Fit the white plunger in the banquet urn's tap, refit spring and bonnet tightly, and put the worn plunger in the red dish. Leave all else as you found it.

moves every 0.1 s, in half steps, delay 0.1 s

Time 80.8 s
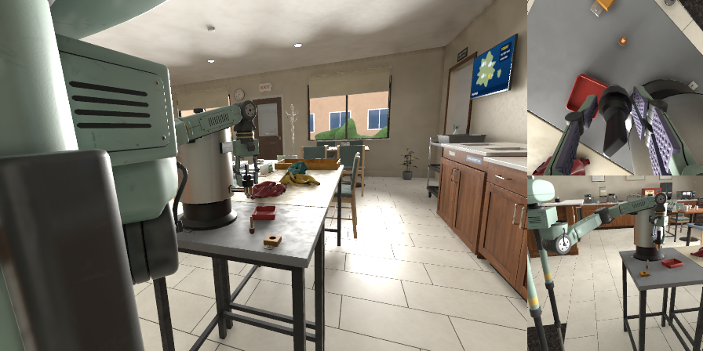C510 R484542466500600500409500458049e428504399

R500500500500388500500
R500500500500390500500
R500500500500386500500
R500500500500388500500
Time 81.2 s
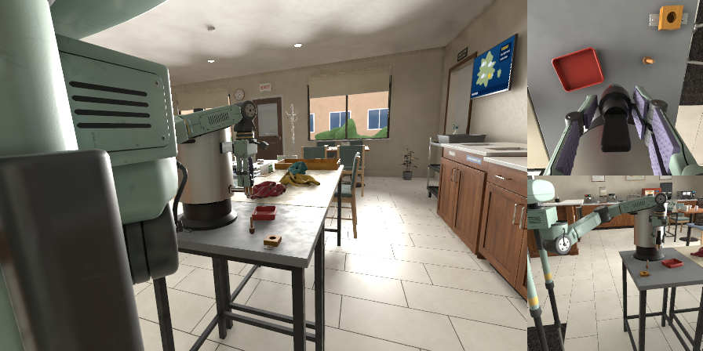C510 R484542467500600500469500405049e428502398

R500500500500386500500
R500498500500386500500
R500500500500388500500
R500500500500390500500
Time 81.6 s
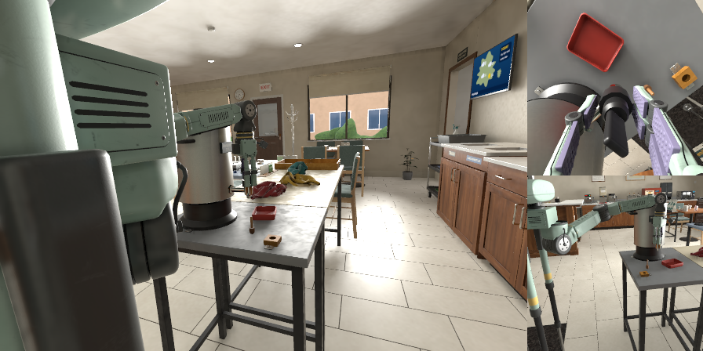C510 R484542466500600500550500414049e428499398

R500500500500388500500
R500500500500386500500
R500500500500388500500
R500500500500386500500
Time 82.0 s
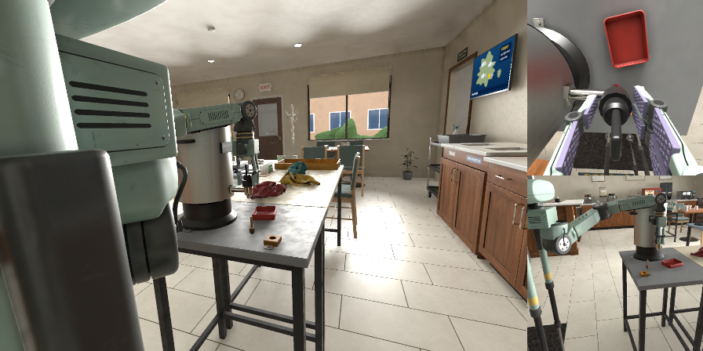C510 R484543467500600500597500477049e429496397

R500498500500394500460
R500500500500434500460
R500500500500474500460
R500500500500496500460
